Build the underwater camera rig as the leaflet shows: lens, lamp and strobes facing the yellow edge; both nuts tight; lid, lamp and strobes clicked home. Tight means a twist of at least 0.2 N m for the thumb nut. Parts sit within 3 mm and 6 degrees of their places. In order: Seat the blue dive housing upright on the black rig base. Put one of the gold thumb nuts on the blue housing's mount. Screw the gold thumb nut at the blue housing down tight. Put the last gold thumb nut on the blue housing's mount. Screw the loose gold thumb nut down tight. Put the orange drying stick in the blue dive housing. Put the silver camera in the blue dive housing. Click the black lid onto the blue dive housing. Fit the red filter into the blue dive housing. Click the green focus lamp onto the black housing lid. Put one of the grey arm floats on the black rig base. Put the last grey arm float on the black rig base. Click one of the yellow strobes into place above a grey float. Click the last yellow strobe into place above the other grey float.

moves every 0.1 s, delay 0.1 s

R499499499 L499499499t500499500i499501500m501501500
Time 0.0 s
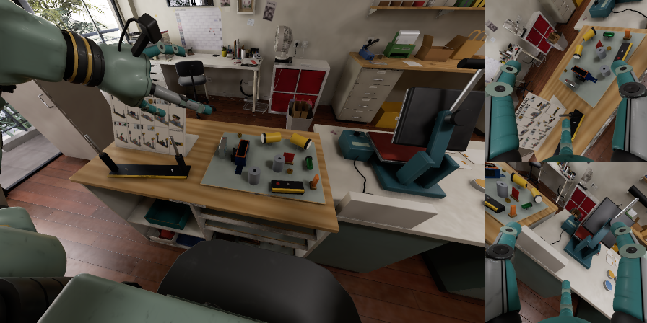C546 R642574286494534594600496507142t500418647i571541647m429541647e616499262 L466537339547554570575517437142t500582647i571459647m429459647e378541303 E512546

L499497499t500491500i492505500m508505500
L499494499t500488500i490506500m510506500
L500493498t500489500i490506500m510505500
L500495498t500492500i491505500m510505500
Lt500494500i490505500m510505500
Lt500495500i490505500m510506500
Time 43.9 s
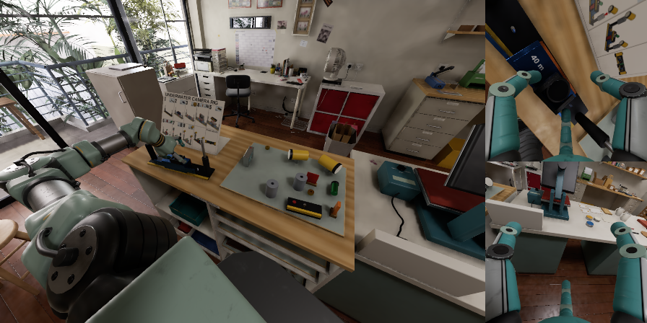C541 R643598186556529578574525438142t500418647i571541647m429541647e625520171 L421625405515587546528451583086t500551647i544474647m456474647e383570311 E542541

L504503508479500507500
L504503507481500506500
L504502505485500505500
L503500503489501504500
L501499501493501503500
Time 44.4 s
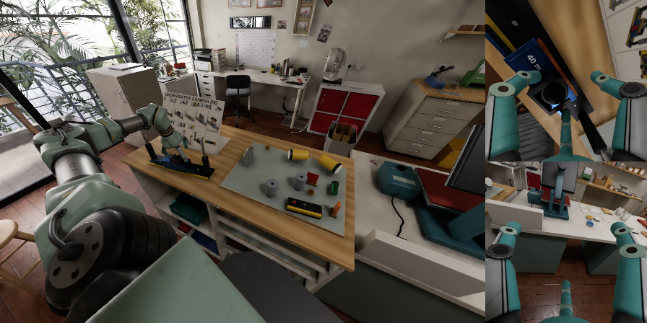C541 R643598185556529578574525438142t500418647i571541647m429541647e625520171 L422627407508597521532478592086t500551647i544474647m456474647e394559328 E542541

L500499500
hold
hold
hold
L498498503500498500500
L496497507500497500500t500496500i497502500m503502500
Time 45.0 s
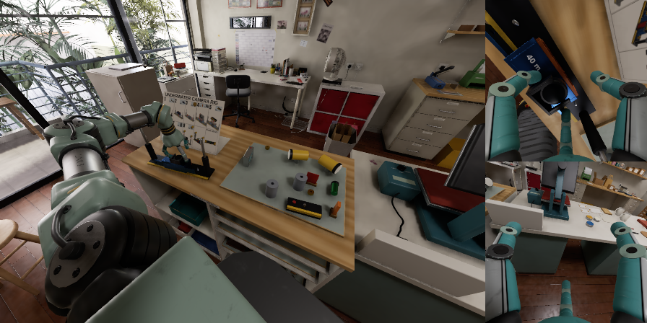C541 R643598185556529578574525438142t500418647i571541647m429541647e625520171 L422628408506598517533482593086t500551647i544474647m456474647e397557332 E542541

L496497507500497500500t500488500i490506500m510506500
Lt500488500m510506500
Lt500488500i490506500m510506500
Lt500497499i497502499m503502499
Lt500494498i491505497m509505497
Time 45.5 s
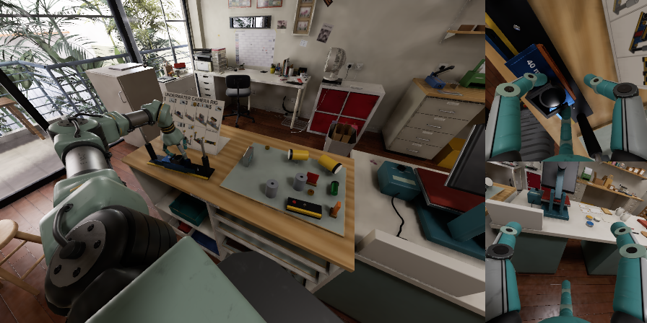C541 R643598185556529578574525438142t500418647i571541647m429541647e625520171 L421627410505598516530483594065t500539647i536479647m464479647e399556334 E542541

Lt500489497i483509495m517509495
Lt500485495i478512492m523512492
hold
Lt500495498
Lt500500501i479506494m520504494
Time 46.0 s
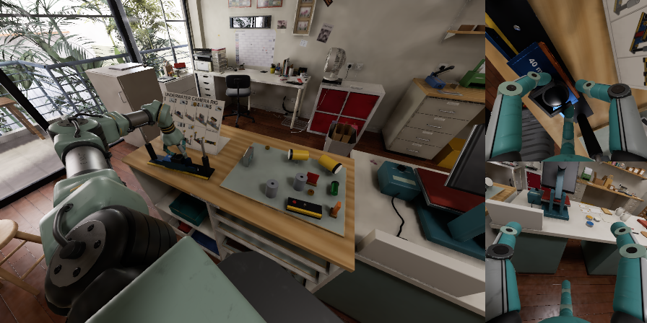C541 R643598185556529578574525438142t500418647i571541647m429541647e625520171 L421628410505598517530483594048t500523642i534486645m466488645e399556333 E542541

Lt500512505i496498501m503497501
L500496498501500500500i495498502m504497502
L499491496504500498500t500509503m505496501
L498486493508501497500i492498500m507497500
L497481491511502496500i491498499m509497499
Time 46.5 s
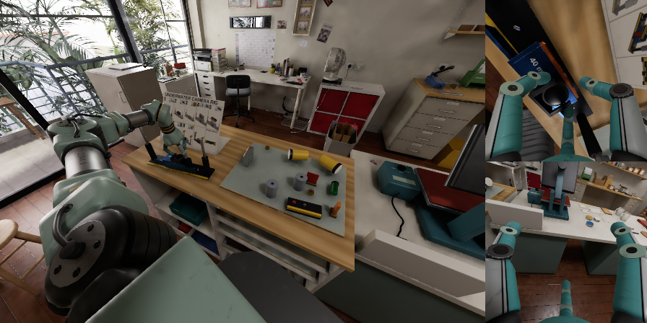C541 R643598185556529578574525438142t500418647i571541647m429541647e625520171 L421627410505598518530482594057t500533646i535484648m465484647e398557333 E542541

L497478490513503495500i490498498m510497499e476517471
L499478493513505495500i489500498m511498498e480516474
L502481498511508495500i488501497m512500498e487515481
L506486506509513496500i487503497m513501497e496506494
L509491511506517497500i486504496m514502497
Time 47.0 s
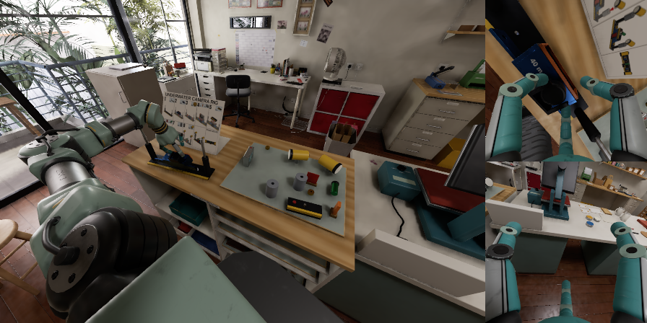C541 R643598185556529578574525437142t500418647i571541647m429541647e625520171 L421620408513593533533464587060t500534646i535480648m465479648e390563322 E542541

L509495513505518498500i485505496m515503496
L509497512504517498500i484506495m516504496
L506501509503514499500i483506495m517505495
L505505506502510499500i482506495
L504508504501507500500i481506495m518506495
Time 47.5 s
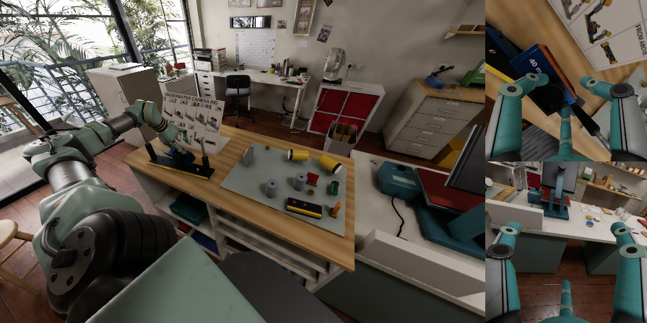C541 R643598185556529578574525438142t500418647i571541647m429541647e625521171 L424619413525590535550457575059t500534646i535481648m466480648e391562324 E542541

L503509502501505500500i480506494m519506495
Li479506494
L501502499500502500500i478506493m520506494
L500498499i478506493m521505494
Li477506493m522505493
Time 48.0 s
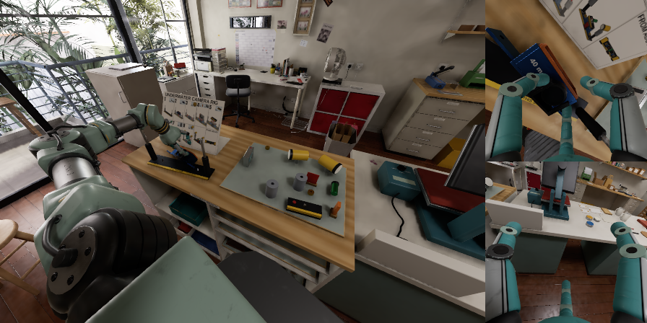C541 R643598185556529578574525437142t500418647i571541647m429541647e625521171 L426622414527590534556456571058t500534646i534482647m466482647e393561326 E542541

Li477506493m524505493
Li476506493m524506493
Li475506492m525506492
Li474506492m526506492
Li473506492m527506492
Lm527506491
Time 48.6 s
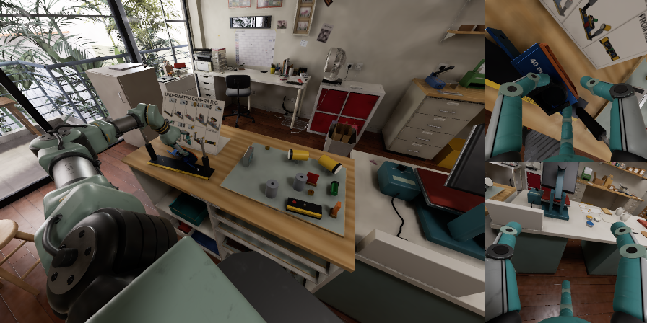C541 R643598185556529578574525438142t500418647i571541647m429541647e625521171 L426623414528590534556456571057t500534646i534482647m466483647e393561327 E542541

L500499497501500500500t500499500i489502498m511502498
L501501496t500493498i487505496m514505496
L500502494503500499500t500487496i480509493m521509493
L499503493504500498500t500483494i474512490m527512490
L496501491507500495500t500488496m526511490
L493500489510501492500t500495498e484522475
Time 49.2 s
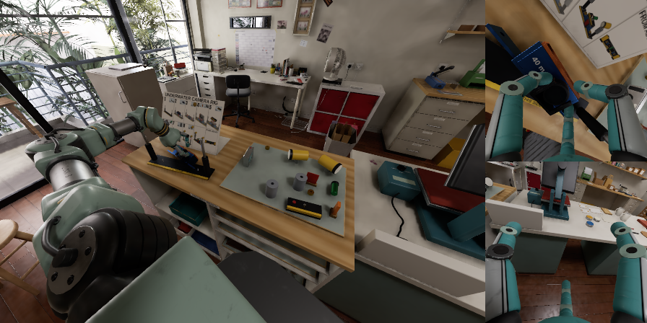C541 R643598185556529578574525438142t500418647i571541647m429541647e625521171 L426624413529588537555453569045t500519642i534489646m466487646e391562325 E542541

L491498487512501490500t500514505i495498501m506499500
L490499486513500489500t500515506m507498501
L490500486513500489500i493496501m509497501
L489501486513500489500i492497500m511499499
L489502486513500490500i490496499m513499498
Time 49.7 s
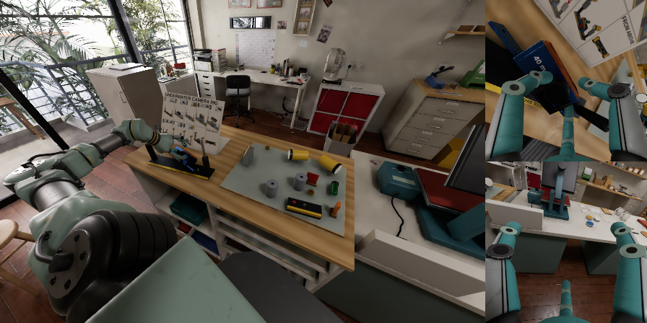C541 R643598186556529578574525438142t500418647i571541647m429541647e625521171 L423624409540576551548435560054t500531647i535488647m465485648e385572313 E542541

L489503487512500490500i488496499m514499498
L490504487512500491500i487496499m516499497
L490505488510500491500i485496498m517499497
L490506488509500492500i483497498m518500496e502531475
L490506488508501493500i482497497m519501495
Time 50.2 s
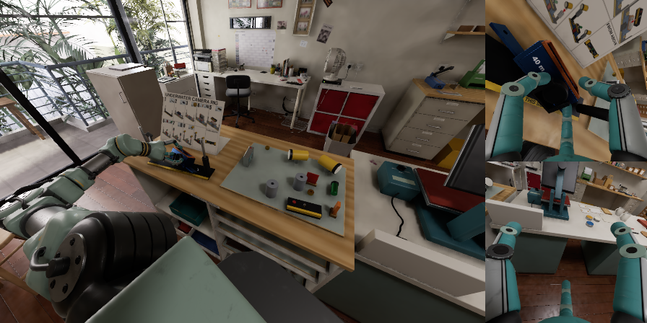C541 R643598186556529578574525438142t500418647i571541647m429541647e625521172 L419624405549561562538421548056t500531647i535484648m466482648e382584300 E542541

L491507489507501494500i480498496m520502495
L492508489505501496500i479499495m521503494
L493508490504500497500i478500495m523504494
L493509489503500497500i477500494m524504493
L493509490i476501494m525505492
